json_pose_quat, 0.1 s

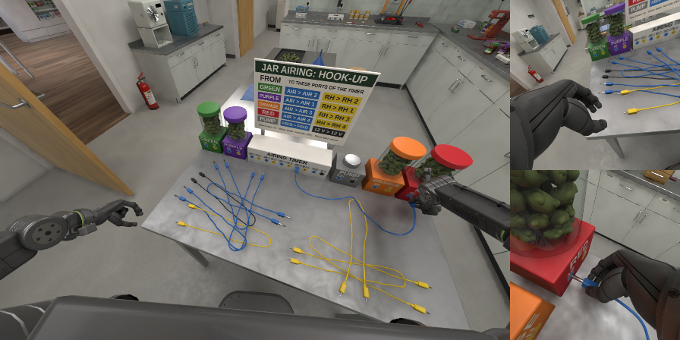R 505 -606 48, 39 9 -91, -25 -95 -21, 9, tips 12 29 104, 19 51 105, 4 50 105, -8 36 47, -18 35 42. L 331 398 141, 4 -37 -93, -100 -9 -1, 21, tips 13 -22 105, 20 -56 106, 5 -56 105, -8 -34 56, -18 -33 50. Base. Head 4 50. Camera 129 5 654, 64 4 -77, 7 -100 0
{"right": {"position": [0.505, -0.606, 0.048], "rotation": [0.077, -0.967, 0.145, -0.192], "gripper": 0.009, "thumb": [0.012, 0.029, 0.104], "index": [0.019, 0.051, 0.105], "middle": [0.004, 0.050, 0.105], "ring": [-0.008, 0.036, 0.047], "little": [-0.018, 0.035, 0.042]}, "left": {"position": [0.331, 0.398, 0.141], "rotation": [0.127, 0.724, -0.663, 0.142], "gripper": 0.021, "thumb": [0.013, -0.022, 0.105], "index": [0.020, -0.056, 0.106], "middle": [0.005, -0.056, 0.105], "ring": [-0.008, -0.034, 0.056], "little": [-0.018, -0.033, 0.050]}, "base": [0.000, 0.000, 0.000], "head": [0.068, 0.873]}

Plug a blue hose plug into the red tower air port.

{"right": {"position": [0.514, -0.608, 0.048], "gripper": 0.000, "thumb": [0.013, 0.048, 0.097], "index": [0.018, 0.041, 0.101], "middle": [0.004, 0.041, 0.101], "ring": [-0.009, 0.036, 0.046], "little": [-0.018, 0.034, 0.043]}, "left": {"ring": [-0.009, -0.034, 0.056]}}
